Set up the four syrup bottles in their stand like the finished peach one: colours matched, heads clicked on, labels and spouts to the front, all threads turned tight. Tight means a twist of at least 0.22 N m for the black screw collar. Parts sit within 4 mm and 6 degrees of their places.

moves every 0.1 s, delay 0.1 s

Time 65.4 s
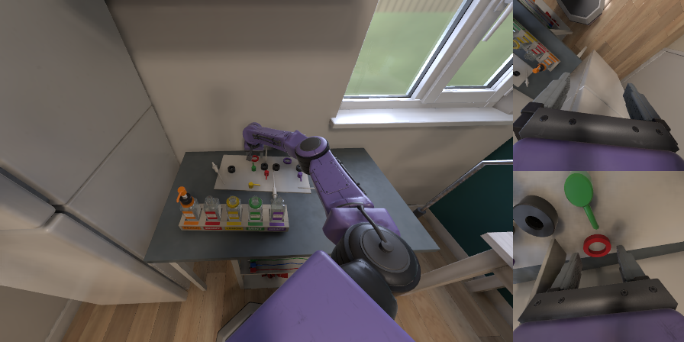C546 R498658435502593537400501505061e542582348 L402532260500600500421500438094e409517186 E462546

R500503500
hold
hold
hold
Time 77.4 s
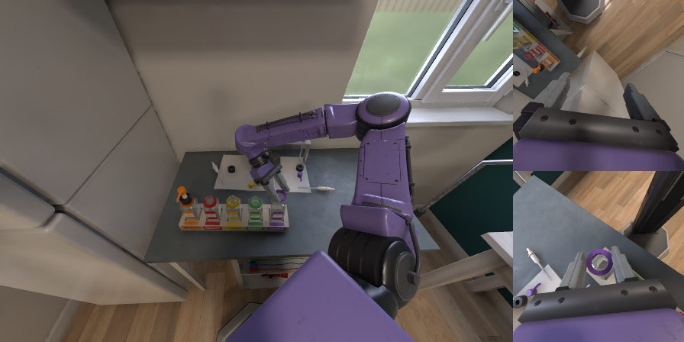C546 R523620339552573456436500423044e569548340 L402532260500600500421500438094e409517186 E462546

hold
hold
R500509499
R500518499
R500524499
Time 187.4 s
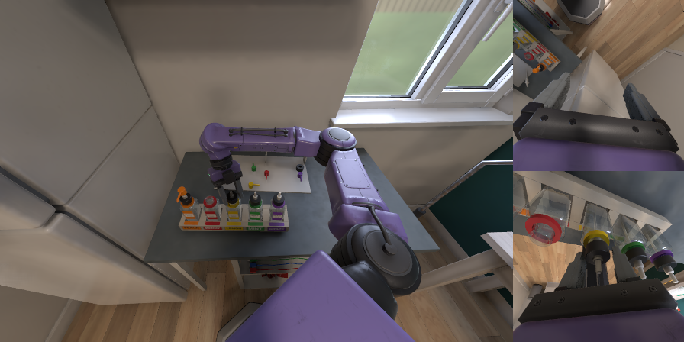C546 R481624339518594470583502555047e556575348 L402532260500600500421500438094e409517186 E462546

R497503505517453522500
R497503506518454519500
R498502505516462514500
R498502503511477508500
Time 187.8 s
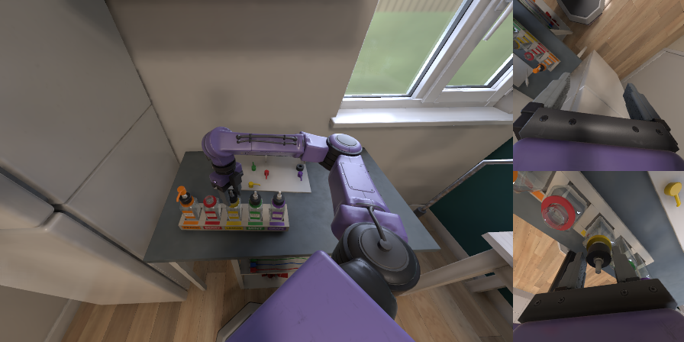C546 R480624340505600493547504588047e561580347 L402532260500600500421500438094e409517186 E462546

R499501501
R499500500502496501500
R500500500500499500500
hold
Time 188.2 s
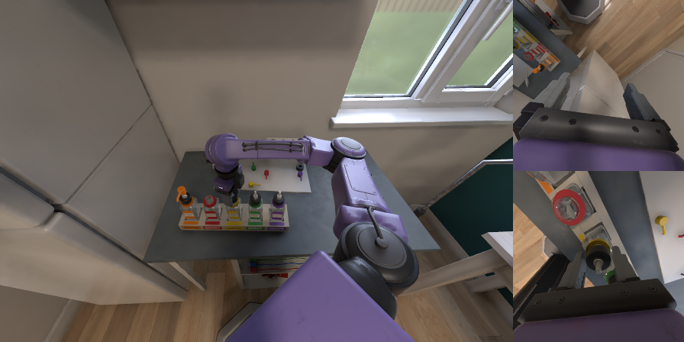C546 R480625341500600501534499594047e563581347 L402532260500600500421500438094e409517186 E462546

hold
R500500500500500500487
hold
hold
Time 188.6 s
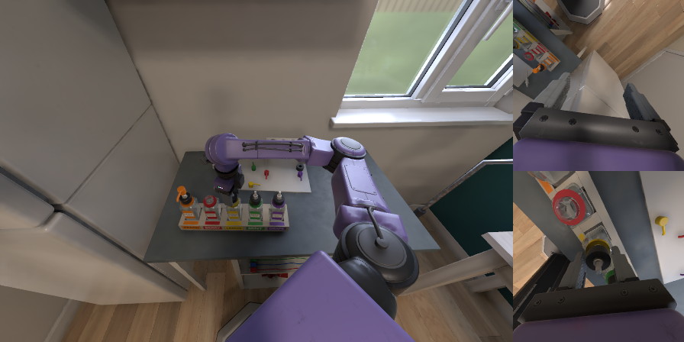C546 R480625341500600500533500594038e563581347 L402532260500600500421500438094e409517186 E462546

hold
R500500500500510500500e501501500
R500500500500529500495
R501500500499549500500
R501500500500564500500e502490500
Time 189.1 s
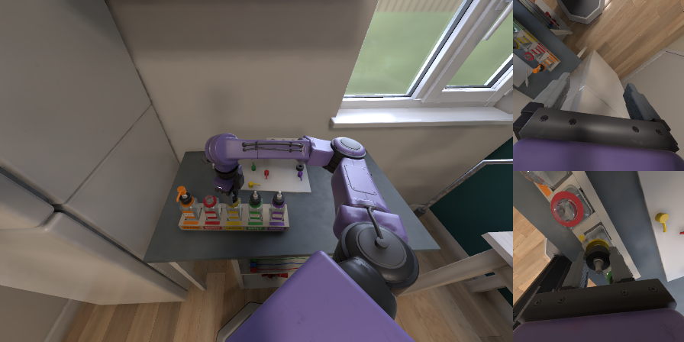C546 R480625341500600500549500587038e563580347 L402532260500600500421500438094e409517186 E462546

R501500500500571500500
R500501500500574500500
R500501500500576500500e501487501
R500500500500576500500
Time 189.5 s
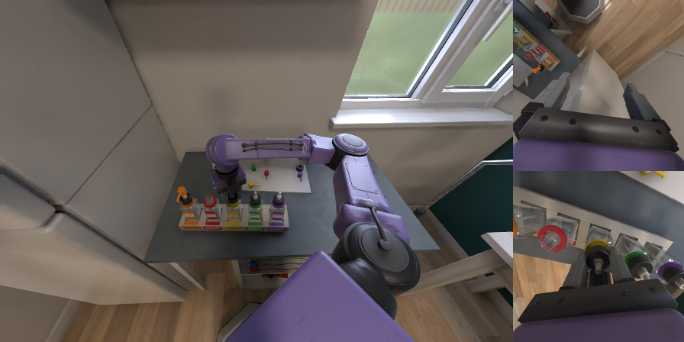C546 R480626341500600500596500528038e563576347 L402532260500600500421500438094e408517186 E462546

R500500500500577500500e501491500
R500500501500576501500
R500500501500576500500
R500500500500576500500e501486499
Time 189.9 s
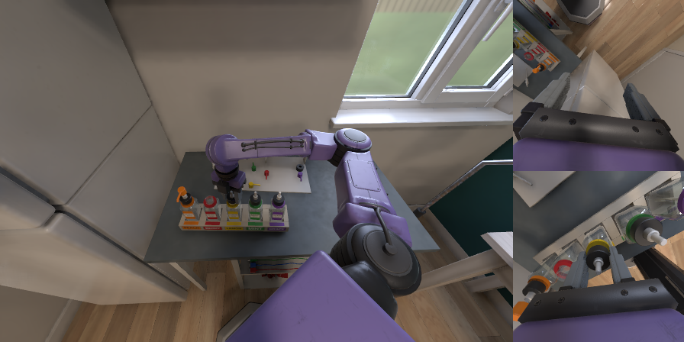C546 R480626341500600500589500454038e564573347 L402532260500600500421500438094e409517186 E462546

R500500500501577500500
R500500500501577500500e501488499
R500500501500577500500
R500500501500576500500e500489499
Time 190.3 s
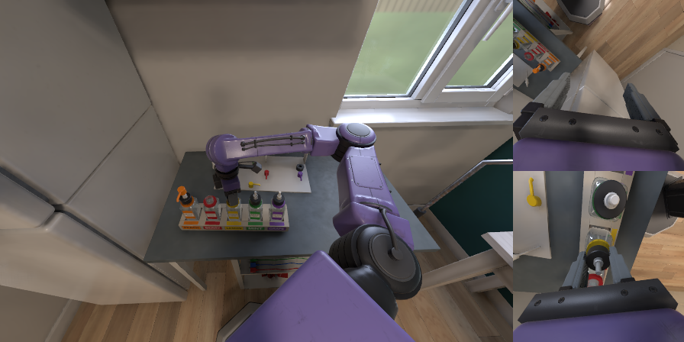C546 R480625341500600500513500401038e564567346 L402532260500600500421500438094e409517186 E462546

R500500501501576500500
R500500501501576500500e500490499
R501500501501576500500
R501500501500577500500
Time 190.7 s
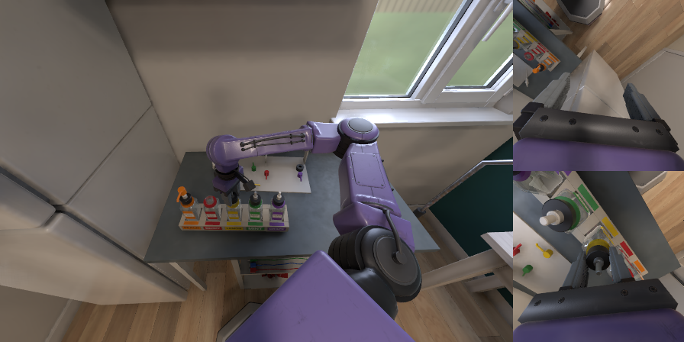C546 R480626341500600499433500425038e564564346 L402532260500600500421500438094e408517186 E462546

R501500501500576500500e498485497
R500500500500577499500
R500500500500574499500e497488498
R500500500500569499500
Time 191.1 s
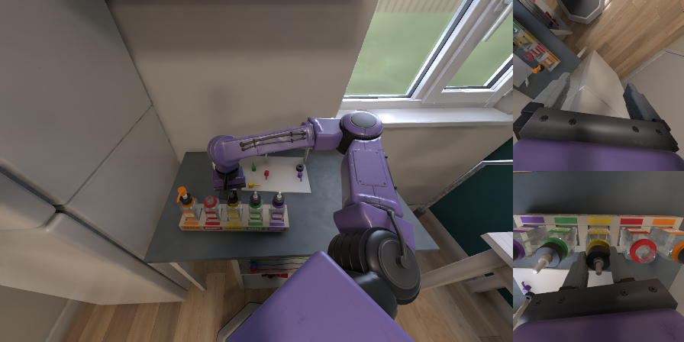C546 R480626341500600499400500502038e563559345 L402532260500600500421500438094e409517186 E462546

R501500500500554500500
R501500500501534500500
hold
hold
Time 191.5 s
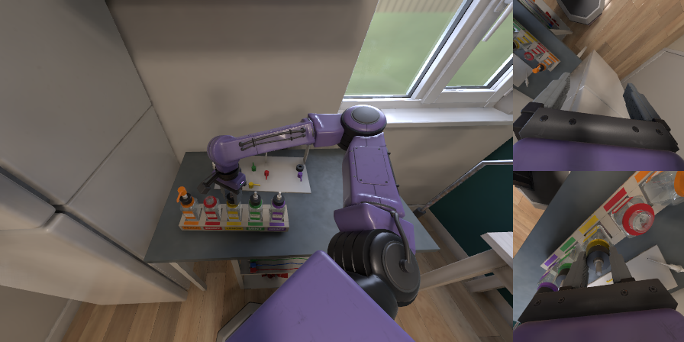C546 R480626341499600500416500554038e563557345 L402532260500600500421500438094e409517186 E462546

hold
hold
R500500501500500499510
R500500501500500499509
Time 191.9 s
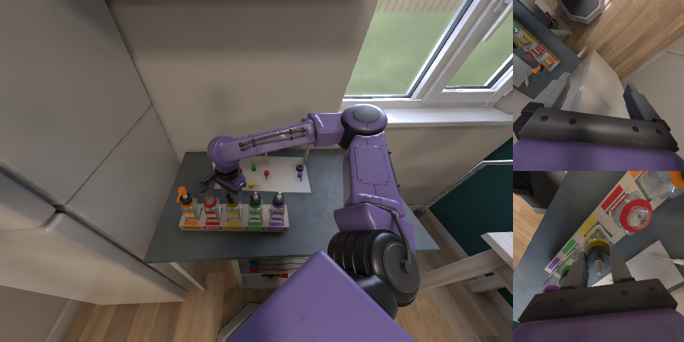C546 R480626341499600500418500558042e563556344 L402532260500600500421500438094e409517186 E462546

R500500500500497500500
R500500500500481500500e501506501
R500500499500461500500
R501500500500443500500e502515503
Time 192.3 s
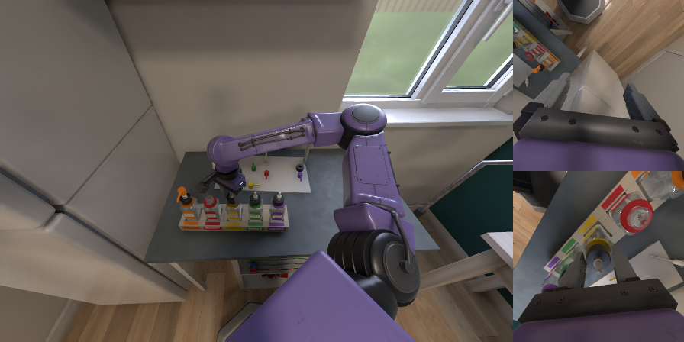C546 R480626341500600500413500549047e563557345 L402532260500600500421500438094e409517186 E462546

R500500500500432500500
R500500500500427500500
R500500500500425500500e501513502
R500500500500424500500
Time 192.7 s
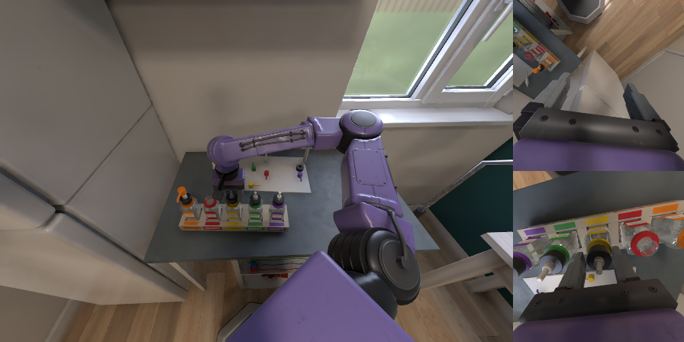C546 R480626341500600500403500477047e563561345 L402532260500600500421500438094e408517186 E462546

R500500500500424500500e501515502
R500500500500424500500
R500500500500424500500e501515502
R500500500500424500500
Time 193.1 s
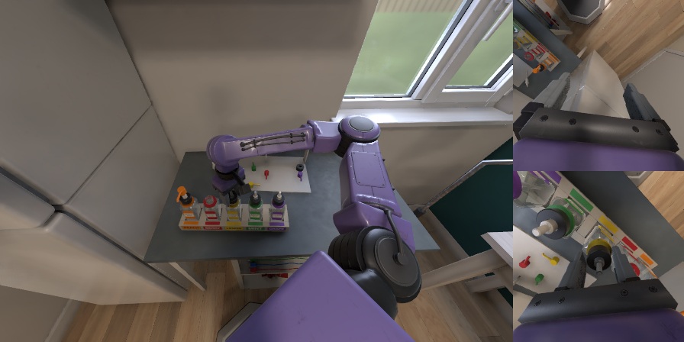C546 R480626341500600500454500411047e564566346 L402532260500600500421500438094e409517186 E462546

R500500500500424500500e500516502
R500500500501424500500
R501500500501424500500
R501501500501423500500e500514501
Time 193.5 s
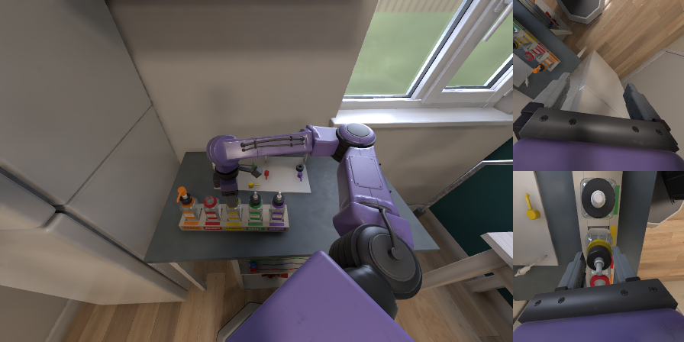C546 R480627341500600500537500407047e564571347 L402533260500600500421500438094e408518186 E462546

R500500500500424500500
R500500500500424500500
R500500500500424500500e499515500
R500500500500424500500
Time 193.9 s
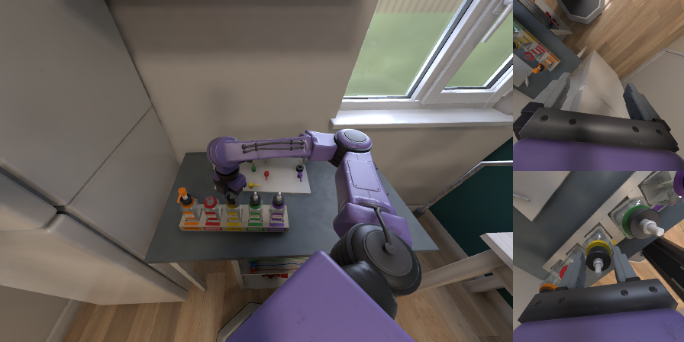C546 R480627341500600500594500467047e564575347 L402533260500600500421500438094e408518186 E462546

R500500499500423500500
R500500500500424500500e498512500
R500500500500424500500
R500500500500429500500e498516499
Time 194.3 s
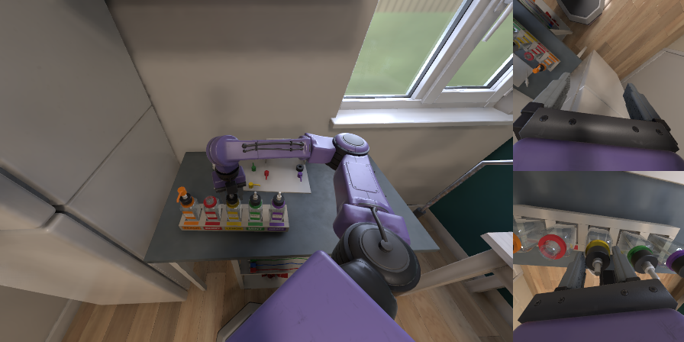C546 R480626341500600500591500540047e564578347 L402532260500600500421500438094e408517186 E462546

R500500500500436500487
R500500500500456500500
hold
hold
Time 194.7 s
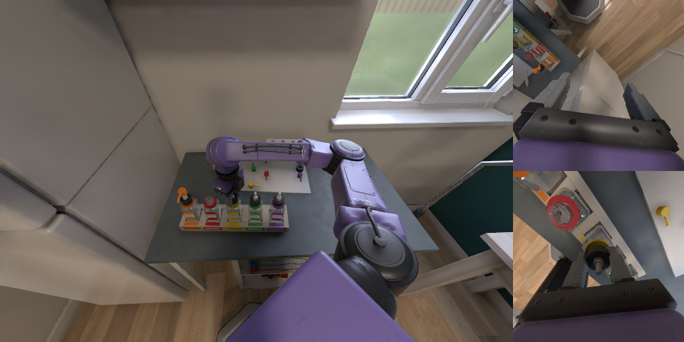C546 R480627341500600500538500593038e563583347 L402533260500600500421500438094e408518186 E462546

R500500500500501500495
R500501500500518500500
R500501500500538500500
R500501500500557500500e502491501
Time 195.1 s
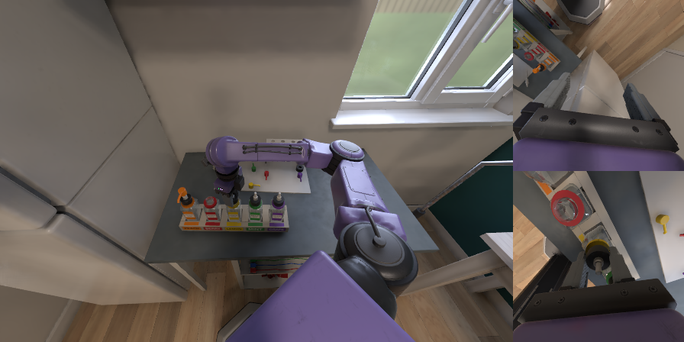C546 R480627341500600500543500590038e563582347 L402533260500600500421500438094e408518186 E462546

R501501500500568500500
R501501500500573501500
R501501500500575501500e502487500
R500501500500575500500
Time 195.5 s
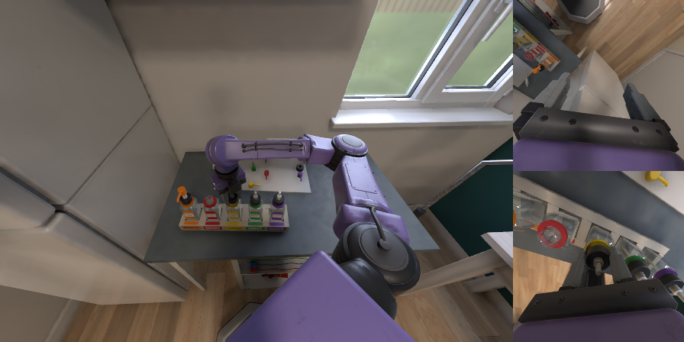C546 R480626341500600500593500538038e564576347 L402532260500600500421500438094e409517186 E462546

R500501501500575500500e500490500
R500501501500575500500
R500501501500576500500e500491500
R500501501500576500500
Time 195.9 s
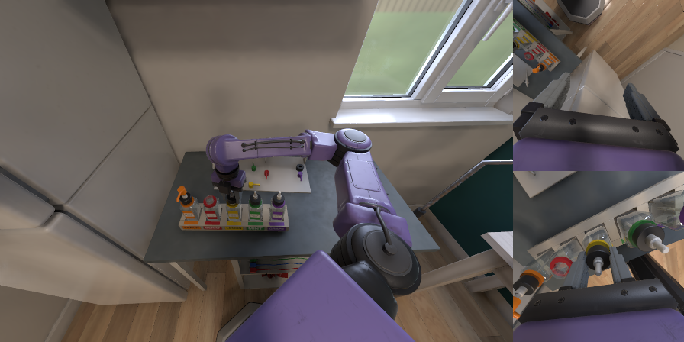C546 R480626341500600500590500456038e564573347 L402532260500600500421500438094e409517186 E462546

R500501501500576500500
R500501501500576500500e500487499
R500501500501576500500
R500501501501575500500e499490499
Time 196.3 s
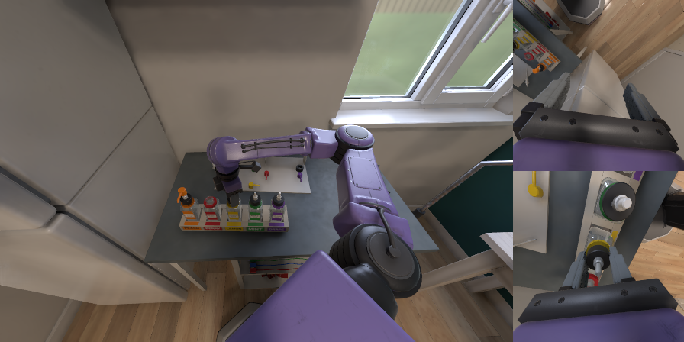C545 R480627341500600499525499403038e564569347 L402533260500600500421500438094e408518186 E462546

R501501501500575500500
R501501501500575500500
R501501501500576500500e499487498
R500501500500576499500
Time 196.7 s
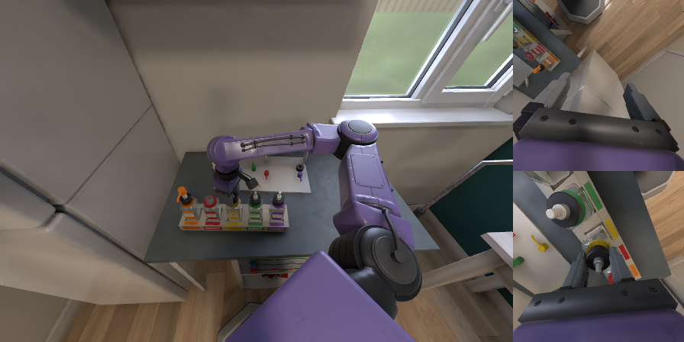C545 R480626341499600499444499417038e564564346 L402532260500600500421500438094e409517186 E462546

R500501500500576499500e498490499
R501501500500576499500
R501501500500575500500
R501501500500571500500e498485497
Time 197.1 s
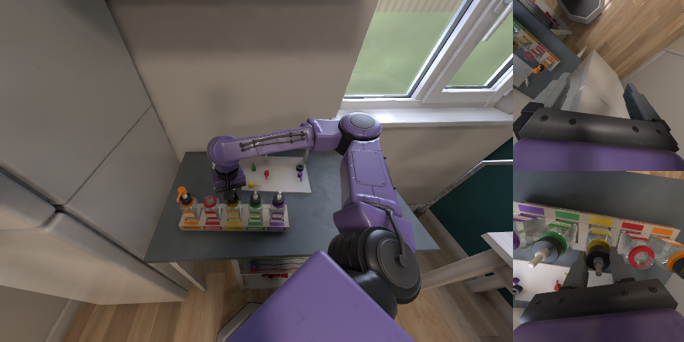C546 R480627341500600500401500488038e563560345 L402532260500600500421500438094e409517186 E462546

R501501500500563499500
R501500501500544499500e498493499
hold
hold
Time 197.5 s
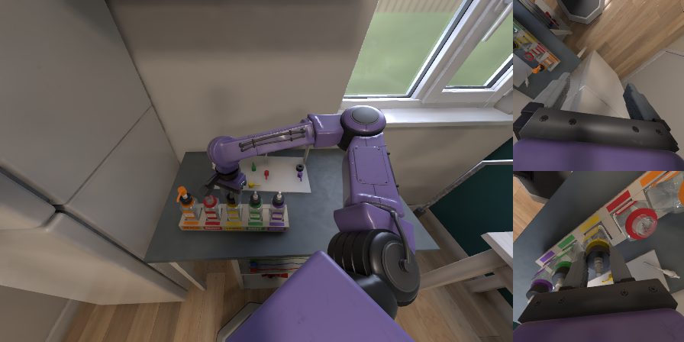C546 R480627341500600500414500551038e563557345 L402532260500600500421500438094e409517186 E462546

R500500500
hold
hold
R501500500500500500510
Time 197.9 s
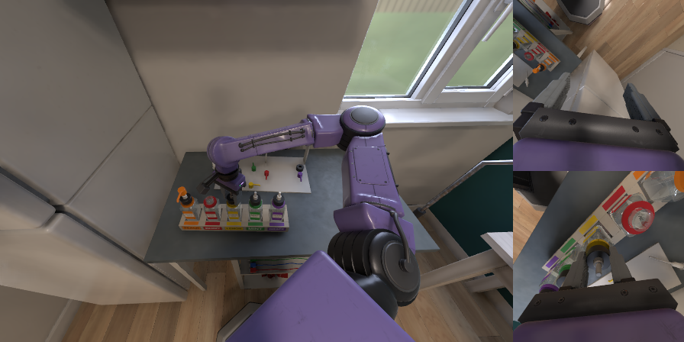C546 R480627341500600500416500554038e563557345 L402532260500600500421500438094e408517186 E462546

R501500500500500500509
hold
R500500500
R500500500500490500500
